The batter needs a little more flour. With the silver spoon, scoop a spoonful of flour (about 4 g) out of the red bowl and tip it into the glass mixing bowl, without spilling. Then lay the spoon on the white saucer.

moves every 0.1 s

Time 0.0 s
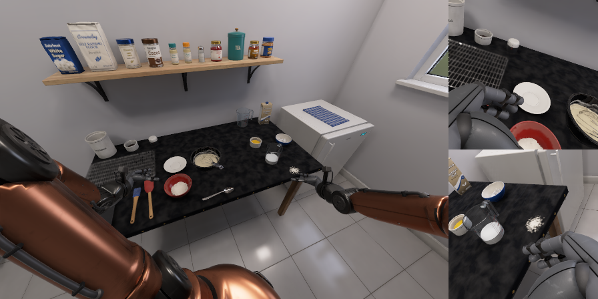C540 R580630354432544559573542554080t513490603i518589604m503590605r489590602e592546259 L424622352571547552568474432081t513510603i518411604m503411605r489410602e432530280

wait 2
Li501500500r500509501
Lm501500500r500536496
Li502500500m502500500r502554473
Lr502545457
Lr502522461
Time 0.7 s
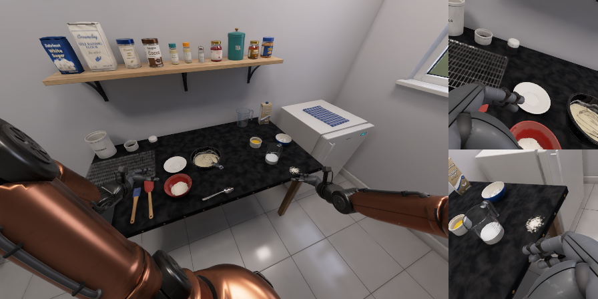C540 R580630354432544559573542554080t513490603i518589604m503590605r489590602e592546259 L424622352571547552568474432081t513510603i519411604m505411605r491463579e432530280

hold
Lr500501493
Lt500499500i500501500m500501500r500500495
L503500503498502501500t500488501i500515501m500512500
L509501507495504504500r500499498
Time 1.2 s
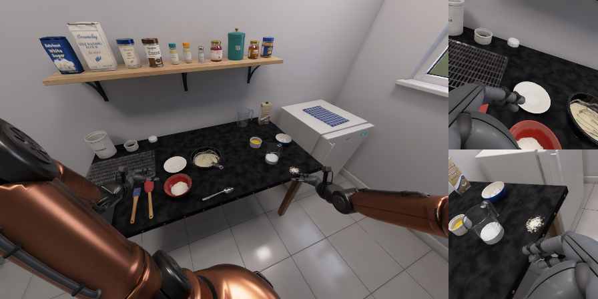C540 R580630355432544559573542554080t513490603i518589604m503590605r489590602e592546259 L425622353571548551568473431081t513508604i520415605m505413605r491467556e432530280

L515503511491506506500t500486501i500513500m500512500
L521506514488508508500t500488500i500511500m500512500
L524508515488508510500t500487500i500512500m500512500
L525510514488508512500t500487500i500512500m500512500
L527512513488507513500t500488500i500512500m500512500
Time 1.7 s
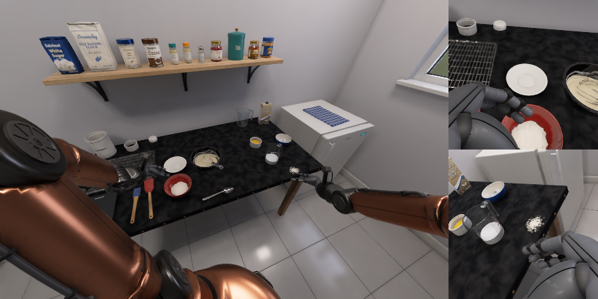C540 R580630355432544559573542554080t513490603i518589604m503590605r489590602e592546259 L436626359567568529563470428040t513488605i520436605m505433605r491466556e435529281

L528514512490506514500t500490500i500505500m500512500
L525514509492505513500t500492500i500505500m500505500
L520511507495504510500t500497500i500503500m500505500e493506510
L516509506497503508500t500500499i500501500m500501500
L514509506498502508500t501491497i499506498m500507498r500500499
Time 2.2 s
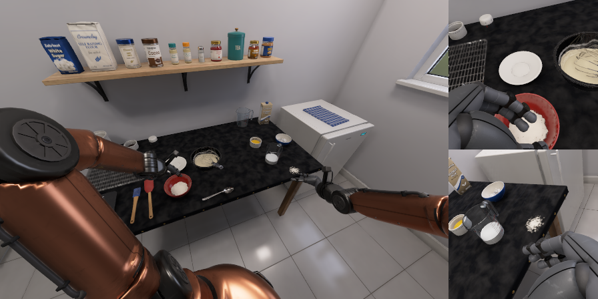C540 R580630355432544559573542554080t513490603i518589604m503590605r489590602e592546259 L447633364552584514563474427021t513478605i520444605m505444606r491466556e433532287

L522512506498504510500t500494499i500503499m500503499
L529518507498505514500t501486496i499508498m500507497r500500498
L534523508500505517500t502481493i499510497m500509496r500500497
L536524508503506517500t499505502i501497501m500497501r500500501
L537524506506506516500
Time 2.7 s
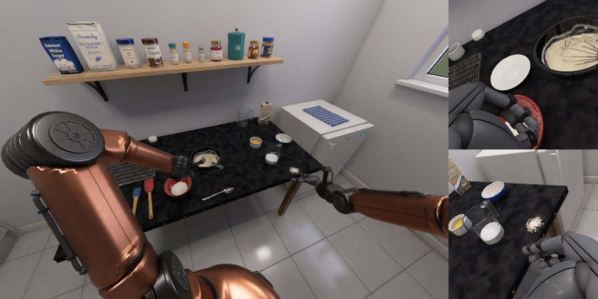C540 R580630355432544559573542554080t513490603i518589604m503590605r489590602e592546259 L463644368529595510561490421000t514462600i519453603m505453602r491466553e431541303

L536525504508506516500i501493502
L535526502510507515500
L533527499512508513500
L530527497513508511500
L527526494513508510500
